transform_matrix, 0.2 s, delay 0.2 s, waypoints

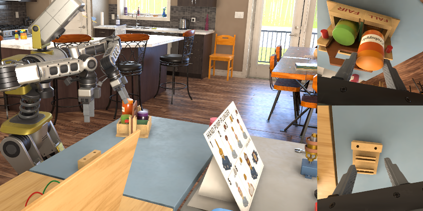R 350 -310 197, 0 0 -100, -4 100 0, 58. L 412 124 149, 45 2 -89, -4 100 0, 54. Base. Camera 744 -1573 629, -9 95 -28, 99 11 2
right matrix: -0.999 -0.038 0.005 0.350 -0.038 0.999 0.002 -0.310 -0.005 0.001 -1.000 0.197; gripper: 0.058
left matrix: -0.891 -0.039 0.452 0.412 -0.035 0.999 0.017 0.124 -0.452 -0.001 -0.892 0.149; gripper: 0.054
base: 0.000 0.000 0.000

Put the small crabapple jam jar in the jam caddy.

right matrix: -0.999 -0.039 0.005 0.350 -0.039 0.999 0.002 -0.310 -0.005 0.002 -1.000 0.197
left matrix: -0.890 -0.039 0.454 0.416 -0.034 0.999 0.017 0.123 -0.454 0.000 -0.891 0.133; gripper: 0.039
